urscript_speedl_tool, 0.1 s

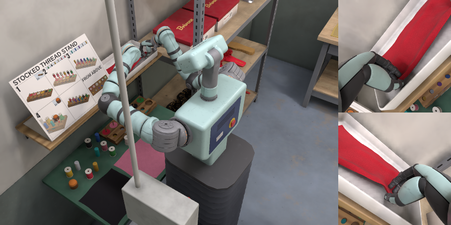R -161 1102 1546, -22 98 0, -77 -17 61, 10, tips 13 28 104, 18 51 105, 3 49 105. L -260 1106 1383, 3 100 -2, 78 -4 -62, 7, tips 13 -30 104, 18 -49 105, 3 -50 105. Base. Camera 1544, -2 71 71, 100 2 0

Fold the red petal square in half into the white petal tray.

speedl(in_tool([0.000, 0.000, 0.000, 0.00, 0.00, 0.00]), a=5) # right
rq_move(247) # right
set_thumb([0.001, 0.010, 0.000]) # right
set_index([0.000, -0.012, 0.001]) # right
set_middle([0.000, -0.014, 0.001]) # right
speedl(in_tool([0.000, 0.000, 0.000, 0.00, 0.00, 0.00]), a=5) # left
rq_move(255) # left
set_thumb([0.000, 0.000, 0.000]) # left
set_index([0.000, 0.016, 0.002]) # left
set_middle([0.000, 0.018, 0.002]) # left
set_base([0.000, 0.000, 0.00])
